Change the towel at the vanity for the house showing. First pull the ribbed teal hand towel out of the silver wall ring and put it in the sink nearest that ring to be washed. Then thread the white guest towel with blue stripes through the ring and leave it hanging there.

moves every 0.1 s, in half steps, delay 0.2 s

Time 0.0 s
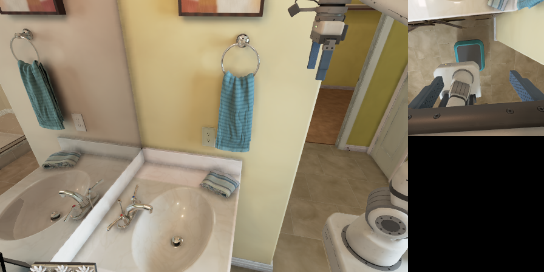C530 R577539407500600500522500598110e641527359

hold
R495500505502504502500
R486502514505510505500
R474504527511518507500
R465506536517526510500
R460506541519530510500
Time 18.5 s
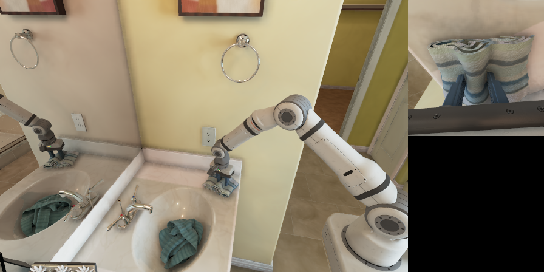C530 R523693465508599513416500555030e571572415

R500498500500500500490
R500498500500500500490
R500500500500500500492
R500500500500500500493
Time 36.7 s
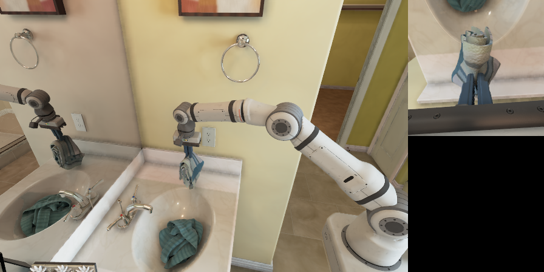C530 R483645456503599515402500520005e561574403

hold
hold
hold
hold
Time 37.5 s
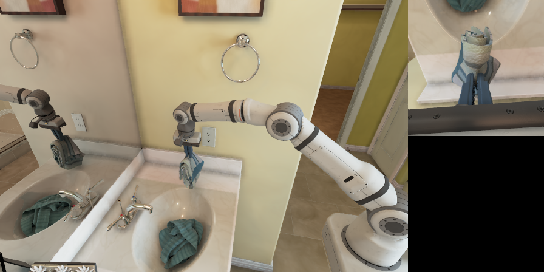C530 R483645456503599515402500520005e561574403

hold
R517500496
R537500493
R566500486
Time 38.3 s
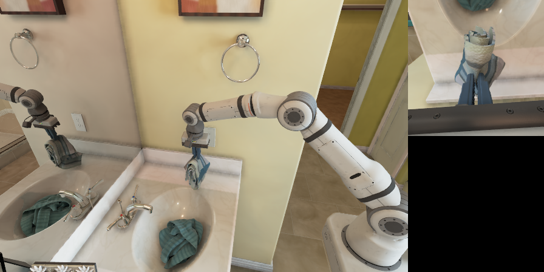C530 R496646453503599515402500520005e573558399

R612508478
R595526484
R569544493
R531558510
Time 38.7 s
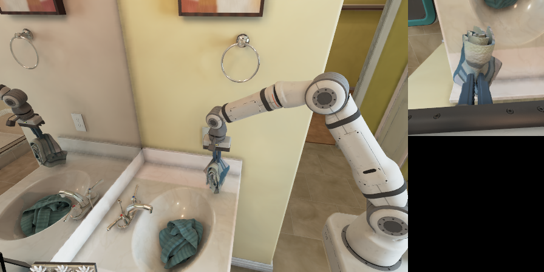C530 R519647449503599515402499520005e587546395

R497562524
R475556537
R466546548
R463536554
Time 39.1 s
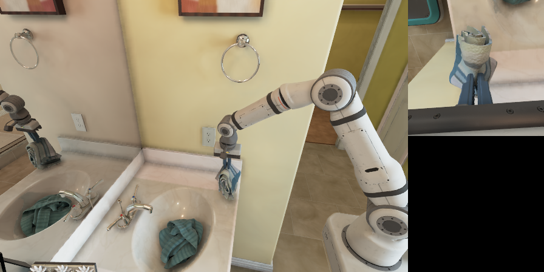C530 R524659451504599515402500520005e584550400

R461532555
R459530555
R461528555
R470524547
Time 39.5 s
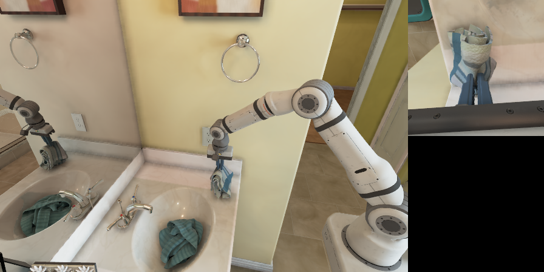C530 R516667462504599515402501520005e576561408

R480516534
R488508517
hold
hold
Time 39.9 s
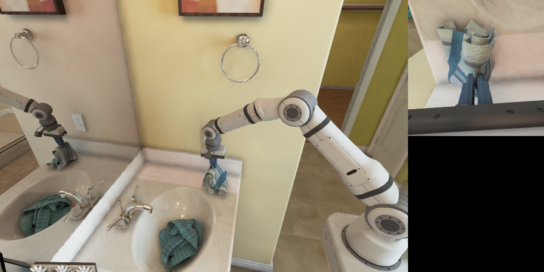C530 R510671471503599515402500520005e572568412

hold
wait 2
R500500500500500502500
R500502500502500512500
R498506502505498523500
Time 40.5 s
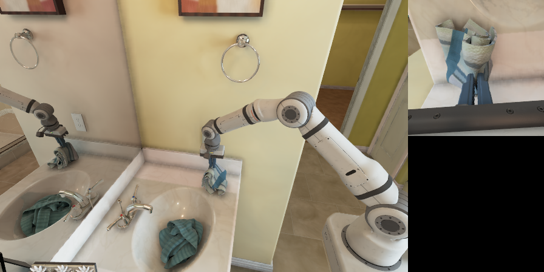C530 R510671471503599515402500521005e572568412

R498508504508498531500
R493510505507498537500
R493512505507500541500
R494510503507500541500
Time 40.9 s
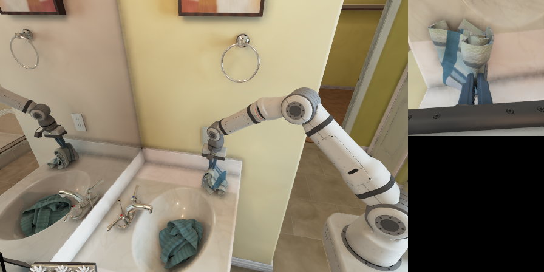C530 R509673472487597519403483520004e577563412

R496506503508500535500
R496504503506500529500
R498502504504500519500
hold
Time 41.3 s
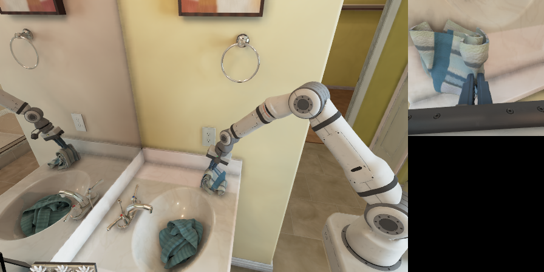C530 R508674472463590523411458518004e581560413

R500498500502500502500
hold
hold
hold
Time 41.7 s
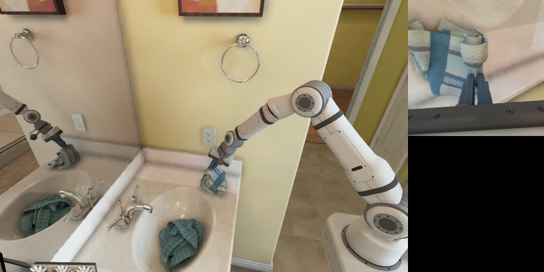C530 R508675473458587525413453518004e582559413

hold
R498498500
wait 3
R500510500498500498500
R502522500499502494500
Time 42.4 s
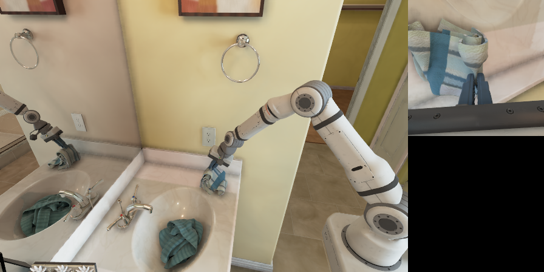C530 R508675473458587525413453518004e582560413

R506530499498500488500
R513530496498500486500
R521526497498500486500
R527526493498500486500
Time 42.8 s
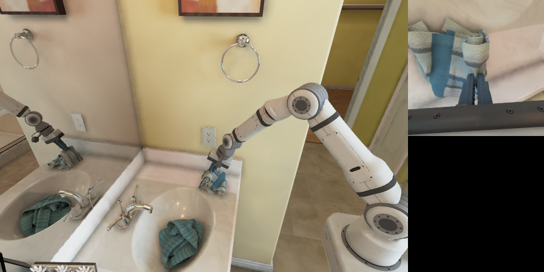C530 R509680472465591523410460518004e580562414

R529524494496500485500
R529522494496500483500
R527518495496500483500
R523516495498500486500
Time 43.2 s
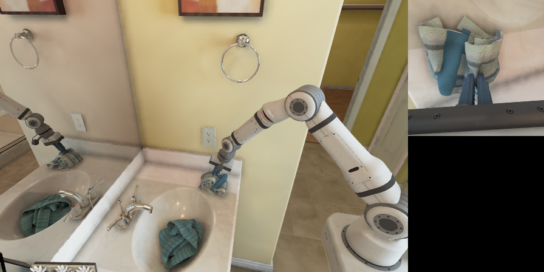C530 R515685471474594521407469519004e579564415

R514510498
hold
hold
hold
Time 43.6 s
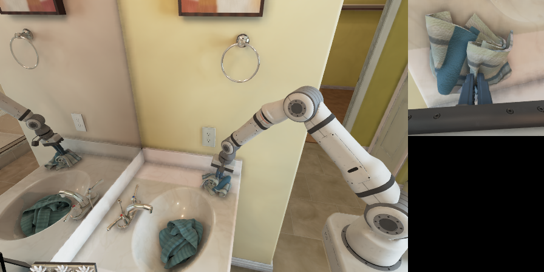C530 R518687471479596521405475520004e578565415

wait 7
R502500498500500498528
hold
hold
hold
hold
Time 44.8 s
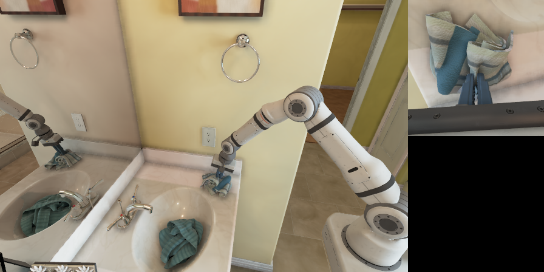C530 R518687471480596521405475520015e578565415

hold
R500496500
R500484500498500500500
R500470500498500498507
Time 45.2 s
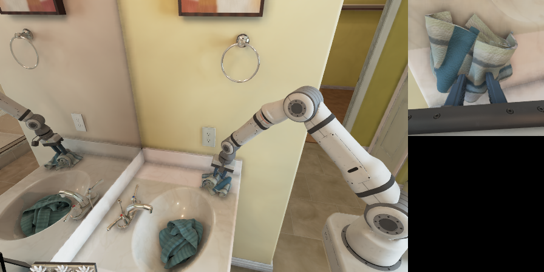C530 R518687471480596521405476520032e578565415

R500458500
R492458503501500494512
R479464509504500488500
R466476516504500482505
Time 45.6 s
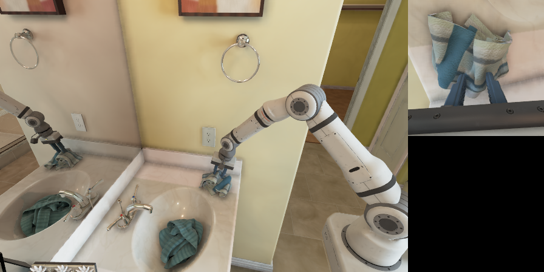C530 R518681471481596520405477520038e580562413

R459486519505502478500
R461494519505502478500
R468496514504500484500
R479498509503500490500
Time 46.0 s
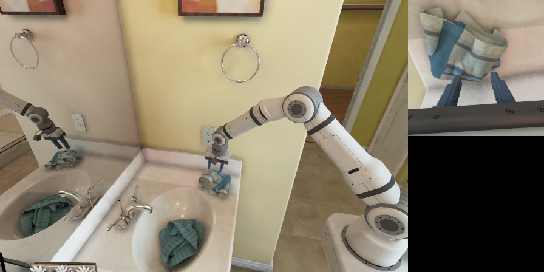C530 R511676474494597523403489520048e573568413

hold
R498498502502500498503
hold
hold
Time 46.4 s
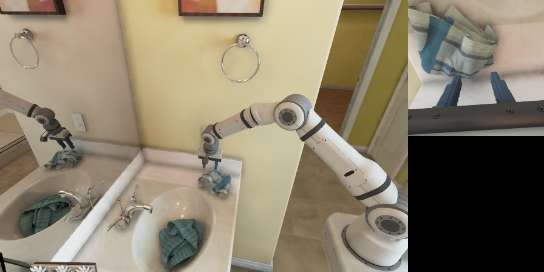C530 R507676475500597524402495520048e570571413

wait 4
R502502500
hold
hold
hold
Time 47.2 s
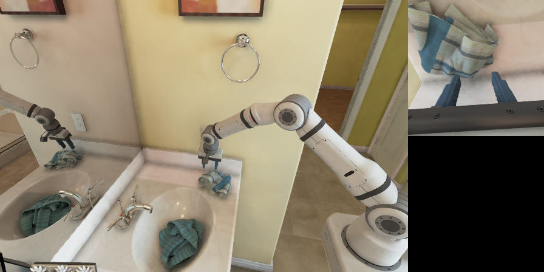C530 R507676475500597525402495520051e570571413

R487506506498504498500
R472514513498508498500
R453524522499512496500
R446530527499514496500
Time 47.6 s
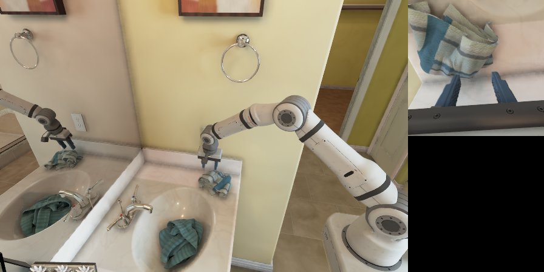C530 R505677477501597524403496523051e568574414

R448536528499516496500
R457542523501514496500
R474546515501508496500
R491546509
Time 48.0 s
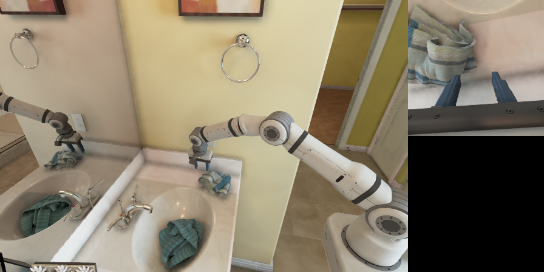C530 R494686482508597523406500533051e560592418

R510542503
R520532499
R529518494
R534508490
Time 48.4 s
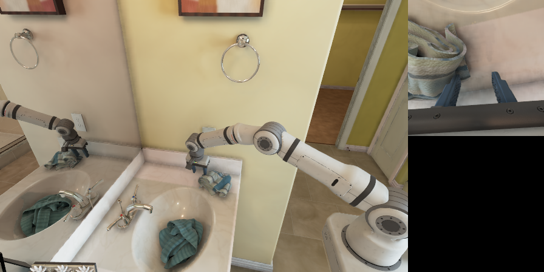C530 R495693483508597523406500534051e559598419

R530510490
R523516493
R512522498
R506524499
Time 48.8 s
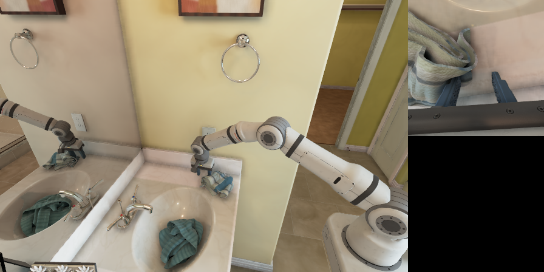C530 R501695481508597523406500533051e561593419

R502522498
R502520500500500500487
hold
hold
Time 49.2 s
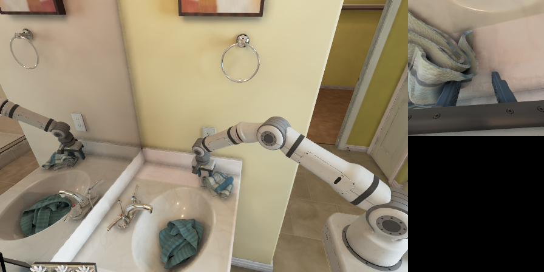C530 R501696481509597523406500533051e560594419

hold
hold
hold
R498516502499500504488
hold
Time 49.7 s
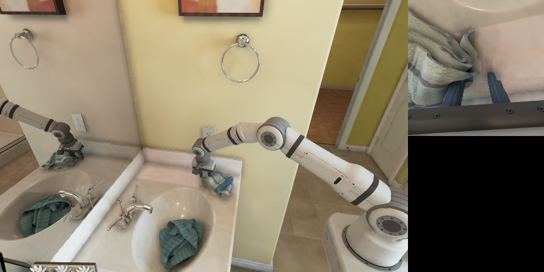C530 R502697481509597523406501534038e560594419

hold
hold
R496516501500500502487
hold
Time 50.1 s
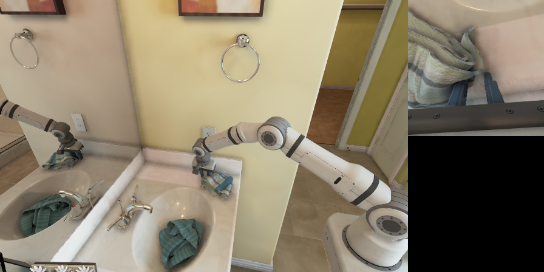C530 R502697481509597523406501534026e561594419

hold
hold
R498516502500500502486
hold
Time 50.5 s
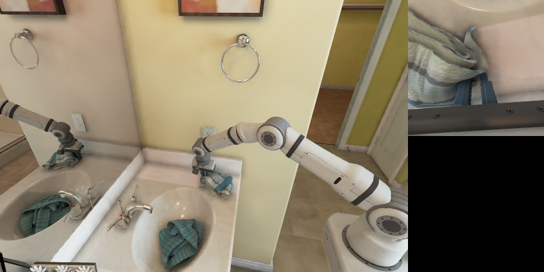C530 R502697481509597522406501534014e560594420

hold
hold
hold
hold
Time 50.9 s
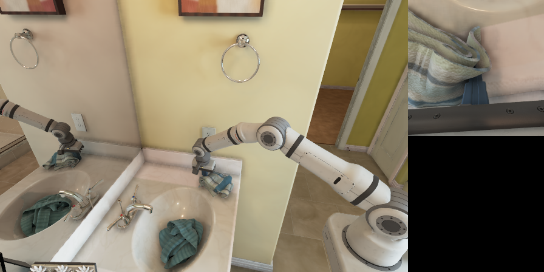C530 R501697481508597522406500534000e561594420

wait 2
R500510500496498487500
R502506498491496475500
R502504498490496466500
R502502498490496468510
R500500500493496479500
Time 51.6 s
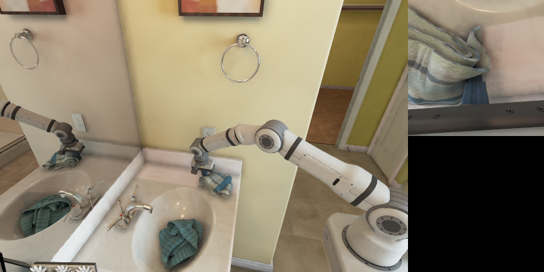C530 R501697481518596519406512532000e558603420

R496500501497496492520
R492498501
R490498501500496500519
R490500501
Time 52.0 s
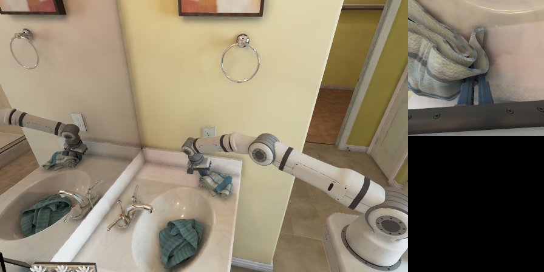C530 R501697481530594516407524529015e555612420

R492498501500496500511
R492496501
R492496503500498500511
R490498503500498502500
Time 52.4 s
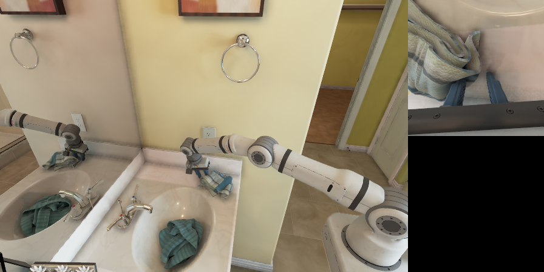C530 R499696481529594517407524527039e555615420

R492498501501496504511
R492498501503496508500
R492498501503496508511
R492500503501498508500
